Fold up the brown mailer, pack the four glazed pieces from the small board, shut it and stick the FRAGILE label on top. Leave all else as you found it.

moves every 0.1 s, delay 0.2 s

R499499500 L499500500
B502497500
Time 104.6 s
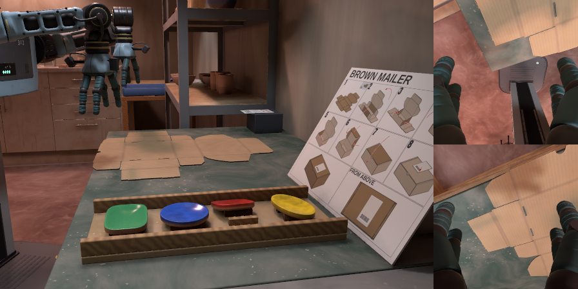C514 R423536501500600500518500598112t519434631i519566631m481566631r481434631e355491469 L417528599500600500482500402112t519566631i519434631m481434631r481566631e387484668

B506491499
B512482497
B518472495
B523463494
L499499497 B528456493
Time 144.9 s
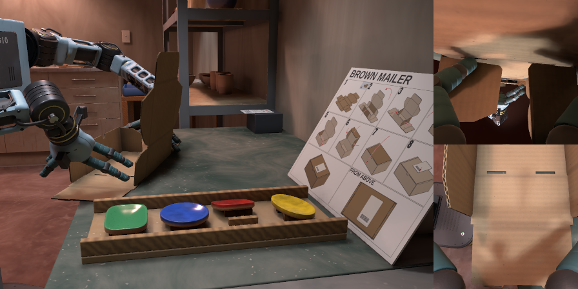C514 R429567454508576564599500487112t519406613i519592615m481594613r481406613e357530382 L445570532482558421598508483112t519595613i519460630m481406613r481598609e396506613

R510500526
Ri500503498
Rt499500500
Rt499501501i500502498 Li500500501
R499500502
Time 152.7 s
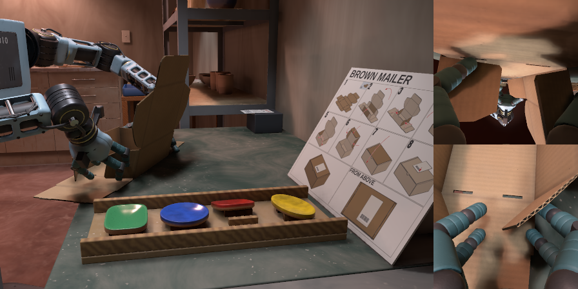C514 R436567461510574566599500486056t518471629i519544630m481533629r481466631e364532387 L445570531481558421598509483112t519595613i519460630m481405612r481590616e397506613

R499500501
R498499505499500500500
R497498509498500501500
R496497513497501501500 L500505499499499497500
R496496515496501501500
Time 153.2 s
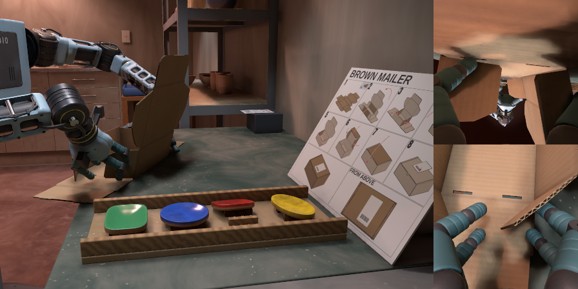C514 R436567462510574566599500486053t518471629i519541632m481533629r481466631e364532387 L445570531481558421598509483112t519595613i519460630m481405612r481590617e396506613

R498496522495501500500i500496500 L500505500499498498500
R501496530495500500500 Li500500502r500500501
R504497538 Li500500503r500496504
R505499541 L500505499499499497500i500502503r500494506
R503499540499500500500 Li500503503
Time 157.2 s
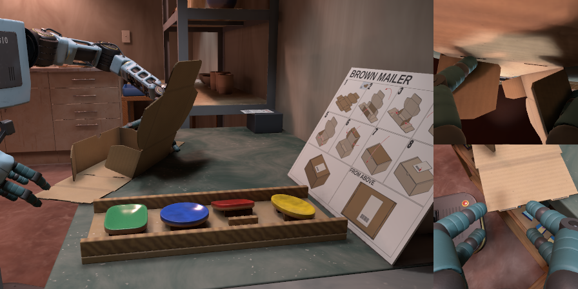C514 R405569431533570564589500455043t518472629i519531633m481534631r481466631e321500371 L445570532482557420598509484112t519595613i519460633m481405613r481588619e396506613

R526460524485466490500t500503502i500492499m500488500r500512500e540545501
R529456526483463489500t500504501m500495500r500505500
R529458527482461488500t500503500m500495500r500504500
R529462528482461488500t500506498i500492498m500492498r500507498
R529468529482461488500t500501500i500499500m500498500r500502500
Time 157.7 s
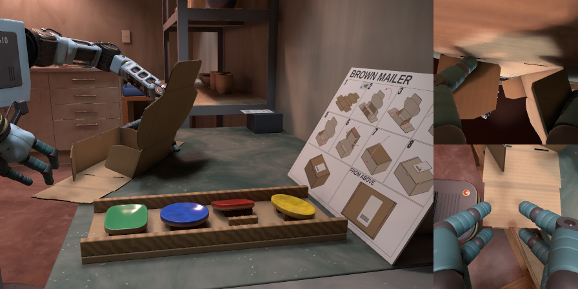C514 R411559437520575563598488484029t518476631i519522631m481524631r481476631e331511371 L445570532482557420598509484112t519595613i519460633m481405613r481588619e396506613

R529474529482461488500i500501500
R529481530482460488500m500502501r500499501
R528486530482460488500
R528489530482460488500
R527490530482461488500
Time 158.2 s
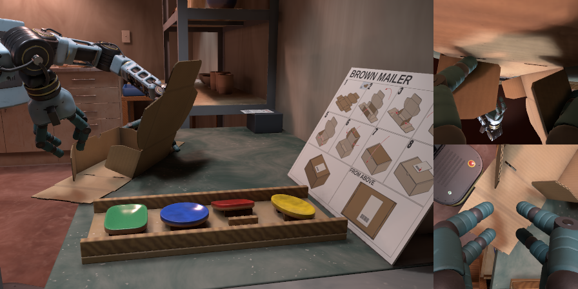C514 R422547448503587549589475539025t518479631i519520631m481521631r481479631e360522380 L445570532482557420598509484112t519595613i519459633m481405613r481588619e396506613

R527491530482461488500
R527492530482461488500e547477540
R528493530482461488500e542467538
R527496529483462488500e535467536
R523509525486467490500e525478530
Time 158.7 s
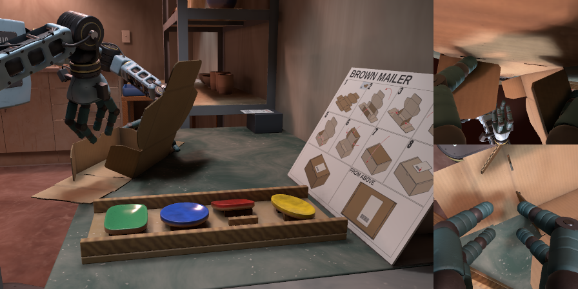C514 R433544459496596526551479584026t518479631i519521631m481521631r481479631e383517395 L445570532482557420598509484112t519595613i519459633m481405613r481588619e396506613

R518524520489475492500
R511534513494484495500
R506537507
R502535503499497498500
R500530502
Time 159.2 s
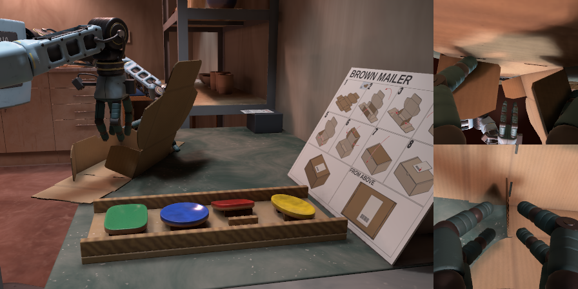C514 R442548469501600507510493599026t518479631i519521631m481521631r481479631e393510407 L445570532482557420598509484112t519595613i519459633m481405613r481587619e396506613

R499521501
hold
hold
hold
hold
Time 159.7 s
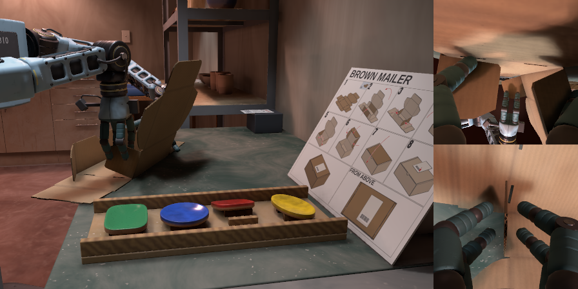C514 R442559470502600506507494600026t518479631i519521631m481521631r481479631e393515408 L445570532482557420598509484112t519595613i519459633m481405613r481587619e396506613

hold
Rt500506500i500495500m500494500r500505500
hold
Rt500506500i500495500m500494500r500505500
Rt500506500i500495500m500494500r500505500
Rt500506500i500495500m500494500r500505500
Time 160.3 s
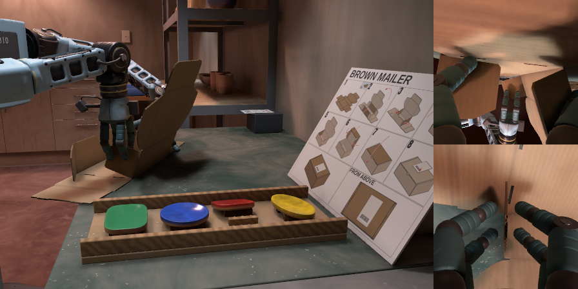C514 R442559470502600506507493600017t518484631i519517631m481517631r481483631e393515408 L445570532482557420598509484112t519595613i519459633m481405613r481587619e396506613

Rt500506500i500495500m500494500r500505500
Rt500506500i500495500m500494500r500505500
R500500500t500506500i500495500m500494500r500505500
Ri500495500m500495500r500505500
Rt500501500i500500499m500499500r500505500
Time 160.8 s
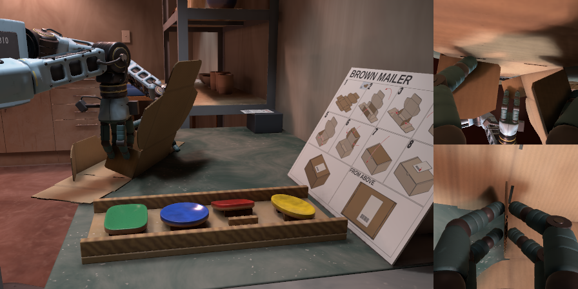C514 R442559470502600506507493600002t518492631i519510631m481509631r481490631e393515408 L445570532482557420598509484112t519595613i519459633m481405613r481587619e396506613

Rt500508497i500490496m500489495r500509496
Rt500519488i500472483m500472482r500526483
Rt500528480i500460469m500460467r500539468
Rt500530478i500458464m500458462r500541464
Rt500528479r500540465
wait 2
R497501500499500496500
R494502501498500492500
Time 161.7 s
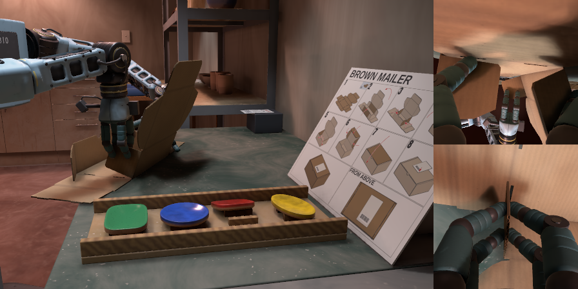C514 R442559470502600506507493600000t519496630i519508631m481506631r481494630e393515408 L445570532482557420598509484112t519595613i519459633m481405613r481587619e396506613

R491503501497500488500
R490503502497500487500
R490503502497500486500
R491504502497500486500 Li500500498r500506495
R491504502496500485500 Li500497497
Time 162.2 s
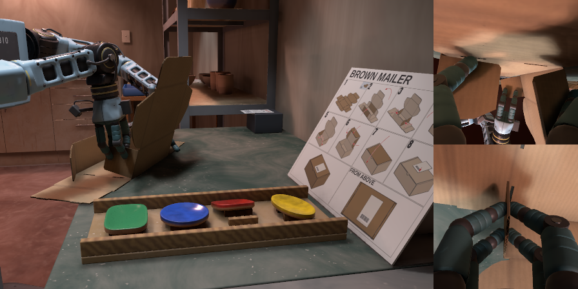C514 R440560470514599503507496600000t519496630i519508630m481506631r481494630e391515405 L445570532482557420598509484112t519595613i519460633m481405613r481586621e396506613

R491504502496500486500 Li500495496r500506494
R492505502496500487500 Li500497497r500506495
R493504501497500489500
R495503501498500492500 Li500500501
hold
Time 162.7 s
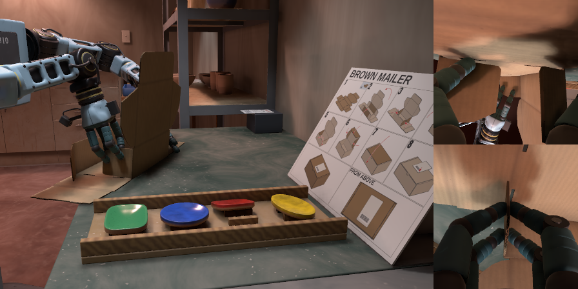C514 R438562471532595499506499600000t519496630i519508630m481506631r481494630e389517402 L445570531482556419598508484112t519595613i519458628m481405612r481593614e396506613

hold
hold
hold
L499504498501502498500
L498504497501504498500
L497504495501506498500
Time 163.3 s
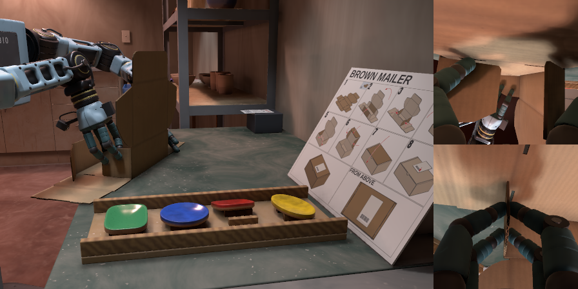C514 R437562471537593498506500600000t519496630i519508630m481506631r481494630e388517402 L445570531482557419598508484112t519595613i519459629m481405612r481595613e396506613

L497504494501507498500i500503503r500497503
Rt500527481r500540464 L496504494501507497500i500507504r500498502
L496504493501507497500r500499501
L496505493500505498500i500507503r500501498
L497506493500504498500i500505503
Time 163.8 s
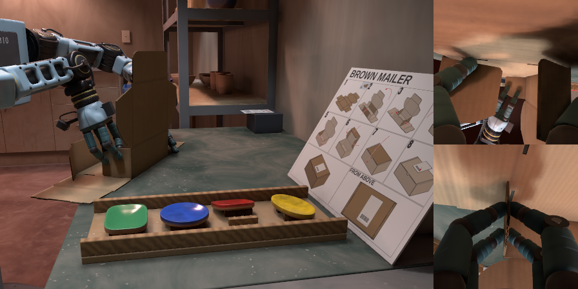C514 R437562471537593497506500600000t519496630i519508630m481505631r481493631e388517402 L444570531476558422597508476112t519595613i519461631m481406613r481593614e398507611

Li500504502
R499500500
hold
hold
Rt500515492i500475486m500476485r500524485
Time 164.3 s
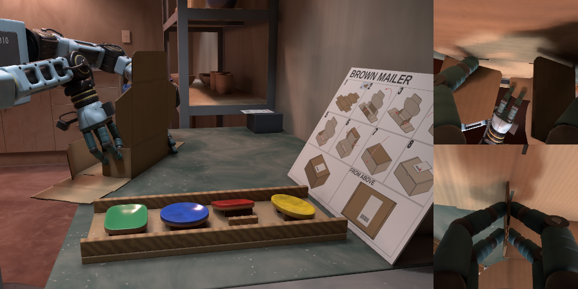C514 R437562471537593497507500600000t519496630i519508630m481505631r481493631e388517402 L444570530471559424595509471112t519595613i519462632m481406613r481596612e400507610

Rt500501500i500501500m500499500r500499500
Rt500498500i500502500m500502500r500498500
Rt500496500i500504500m500504500r500497500
Rt500488499i500509499m500511499r500491499
Rt500484500i500515500m500514500r500486500
Rt500488500i500509500m500511500r500489500
Ri500503500r500495500
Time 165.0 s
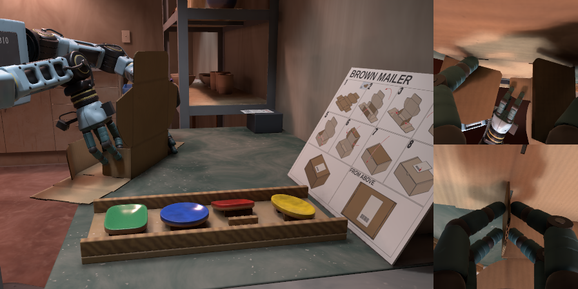C514 R437562471537593497506500600007t519490630i519513631m481510631r481488631e388517402 L444570530471559424595509471112t519595613i519461632m481406613r481596612e401508610

Rt500499501i500499500
Rr500501500
hold
hold
hold
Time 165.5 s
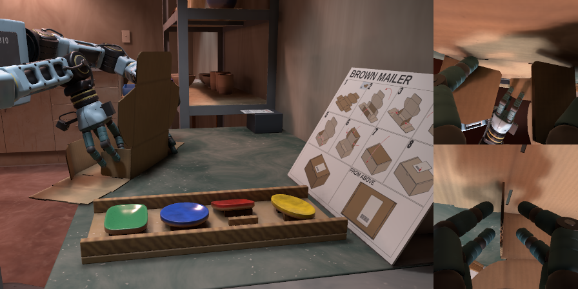C514 R437562471537593497506500600026t519479631i519521631m481521631r481479631e388517402 L444570530471558424595509471112t519595613i519461633m481406613r481596611e401508610

R495489499t500488500i500512500m500512500r500488500 L497506496500499497500
R491479499501501500500t500485500i500515500m500515500r500485500 L497506496501499496500
R486471498504505502500 L497506496502499496500
R484471497507512505500 L498506496502499496500
R483478493512520509500 L498506496503499496500i500499498r500495505
R485486490517527512500e490503488 L498506496503499496500i500497497r500494506
R486492488520532514500 L497506496503499496500i500494496r500493506
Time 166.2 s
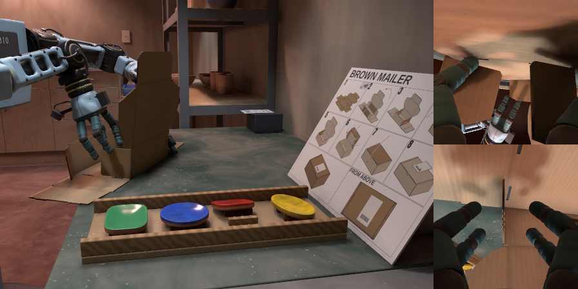C514 R433555471536593499511497599054t519465631i519535631m481535631r481465631e388515400 L444570530472560425595509471112t519595613i519461633m481405612r481597611e401507610

R486494488521534515500 L497506497503500496500i500496497r500493507
R486495487521535516500 Lr500491508
R485496487521535516500 Li500497500r500487511
R485498487522536516500
R485499487522536516500
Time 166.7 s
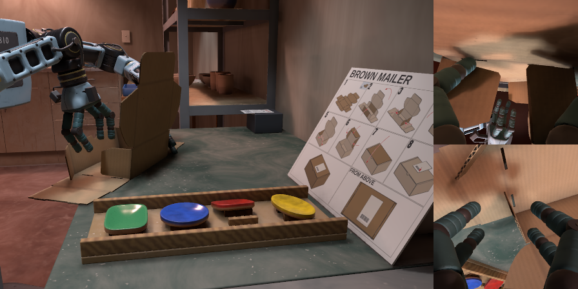C514 R428551467521597511551480584055t519464631i519536631m481536631r481464631e383518395 L444570529473562426596508472112t519595613i519459629m481402610r481597611e400507610

R486501487521535516500 L497505498504501497500
R485503487521535515500
R485506487521535515500
R485508487522535515500
R485509487522535516500
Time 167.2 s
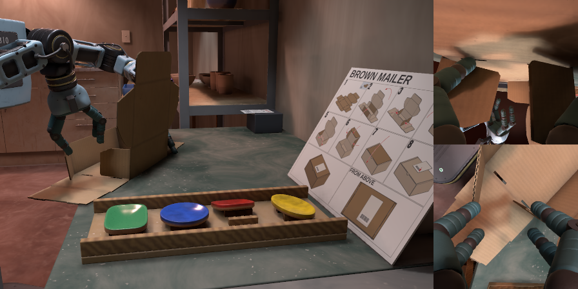C514 R422551463510594532587476543056t519464631i519536631m481536631r481464631e372523387 L444570529474562426596508473112t519595613i519459630m481402610r481594614e400507610

R485510488521534515500
R485516488520532514500
R487523490517528512500
R491530492512520509500
R494533496e479502496
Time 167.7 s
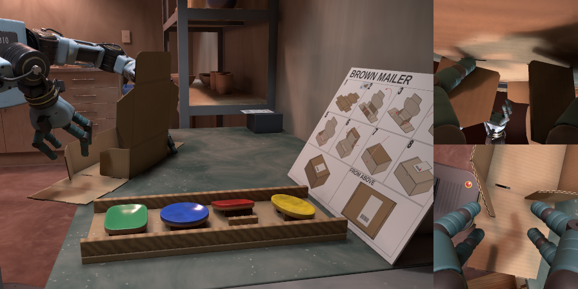C514 R416554459512584553599490493056t519464631i519536631m481536631r481464631e355526379 L444570529474562426596508473112t519595613i519459630m481402610r481593614e400507610

R497526498
hold
hold
hold
hold
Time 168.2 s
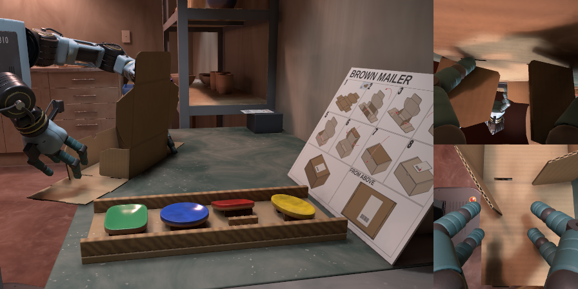C514 R414564457515579559597500475056t519464631i519536631m481536631r481464631e346527377 L444570529474562426596508473112t519595613i519459630m481402610r481593614e400507610

hold
R508499504
R517499509500501500500
R525500515
R528502519
R525502525
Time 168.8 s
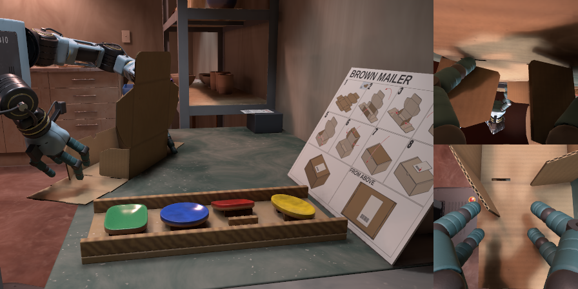C514 R416565458516579559597500475056t519464631i519536631m481536631r481464631e348528378 L444570529474562426596508473112t519595613i519459630m481402610r481593614e400507610

R520501531
R515501537
R512500541t500500499
R509499543
R505498542
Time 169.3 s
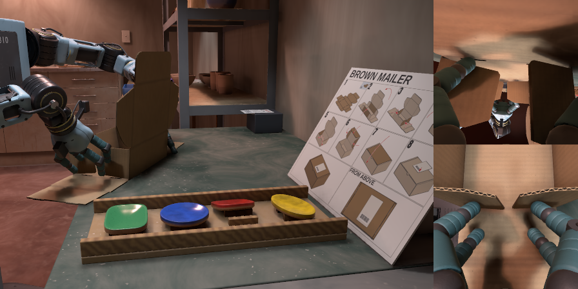C514 R425565468515579559597500474056t519464631i519536631m481536631r481464631e360534386 L444570529474562426596508473112t519595613i519458630m481402610r481593614e400507610

R495497533
R486497523
R485497512i500500501
R490498504t500499501
R500500490
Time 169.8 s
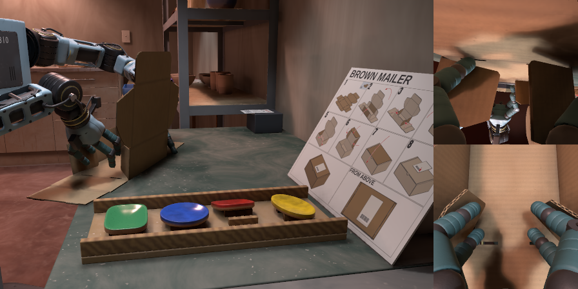C514 R426565483516579559597500474055t518464630i519536631m481536631r481464631e368537394 L444570529474562426596508473112t519595613i519458630m481402610r481593614e400507610

R507502476
R508502463i500500499
R504501454i500501499
R496499448
R487498444501501500500i500501500
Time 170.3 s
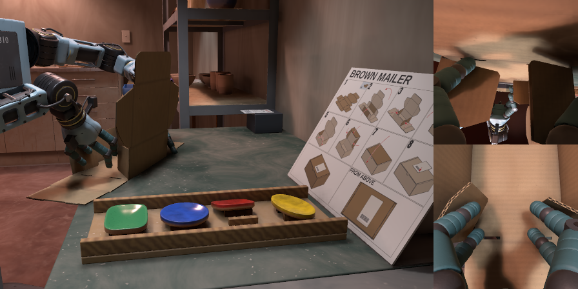C514 R426565478516579559597500474055t518464631i519535631m481536631r481464631e366537391 L444570529474562426596508473112t519595613i519458630m481402610r481593614e400507610

R475500445502504499500e448475465
R464502448503508498500
R455505452504511498500
R449507455505513498500
R447508457506514498500
